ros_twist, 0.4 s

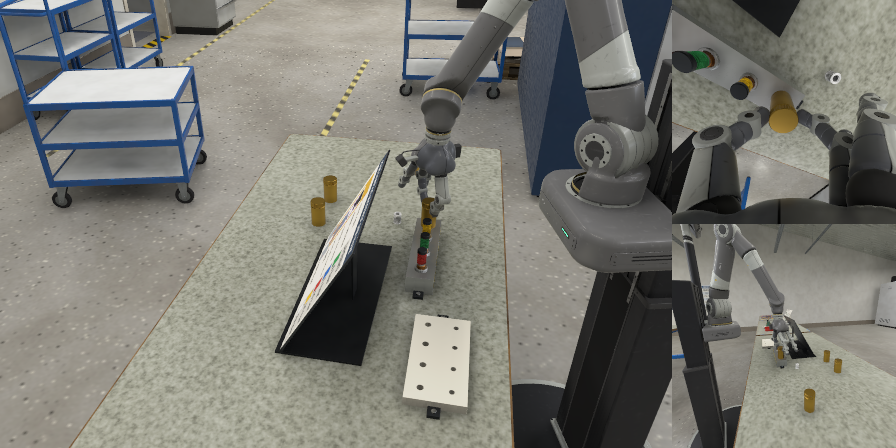R 373 -221 115, 2 -7 -100, 26 -96 7, 34, tips 0 -31 176, 30 105 172, 0 26 178, -30 94 176. Base. Camera 652 1032 854, -3 -84 -54, -100 5 -2

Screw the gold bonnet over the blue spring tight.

twist: {linear: {x: 0.002, y: 0.002, z: 0.000}, angular: {x: 0.01, y: 0.01, z: 0.95}}
gripper: {position: 0.043}
thumb: {thumb_x: 0.000, thumb_y: -0.022, thumb_z: 0.003}
index: {index_x: 0.000, index_y: -0.011, index_z: 0.009}
middle: {middle_x: 0.000, middle_y: 0.030, middle_z: 0.006}
ring: {ring_x: 0.000, ring_y: 0.002, ring_z: 0.000}
cmd_vel: {linear: {x: 0.000, y: 0.000}, angular: {z: 0.000}}
